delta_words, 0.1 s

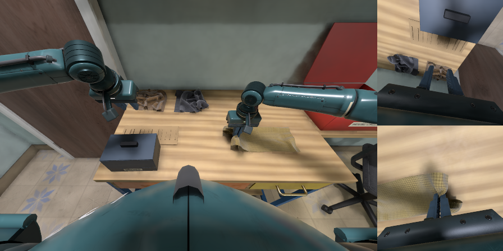R 205 456 350, 1 100 2, -100 1 -1, 4. L -205 305 357, -1 90 43, -100 0 -1, 32. Base. Head 0 49. Camera 1293, 0 75 66, 100 0 0

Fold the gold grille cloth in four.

R right 5 up 4 tipleft 1 close 4 L right 0 B500500500
